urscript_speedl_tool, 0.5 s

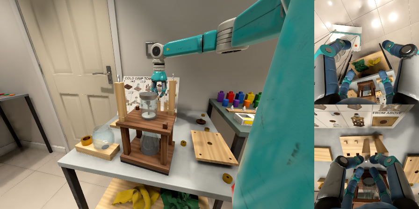R 10 148 566, -1 100 1, 53 1 -85, 20, tips 0 -16 123, 17 0 123, 0 17 123, -17 0 123. L -382 -43 -189, 0 100 0, -98 0 -18, 77, tips 0 45 123, 45 0 123, 0 -46 123, -46 0 123. Base. Head -50 20. Camera 335, 0 34 94, 100 0 0

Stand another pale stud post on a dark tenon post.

speedl(in_tool([-0.001, -0.001, 0.044, 0.00, 0.00, -0.01]), a=5) # right
rq_move(216) # right
set_thumb([0.000, 0.000, 0.000]) # right
set_index([0.000, 0.000, 0.000]) # right
set_middle([0.000, 0.000, 0.000]) # right
set_ring([0.000, 0.000, 0.000]) # right
speedl(in_tool([0.000, 0.000, 0.000, 0.00, 0.00, 0.00]), a=5) # left
rq_move(98) # left
set_thumb([0.000, 0.000, 0.000]) # left
set_index([0.000, 0.000, 0.000]) # left
set_middle([0.000, 0.000, 0.000]) # left
set_ring([0.000, 0.000, 0.000]) # left
set_base([0.000, 0.000, 0.000])
set_head([0.00, 0.00])
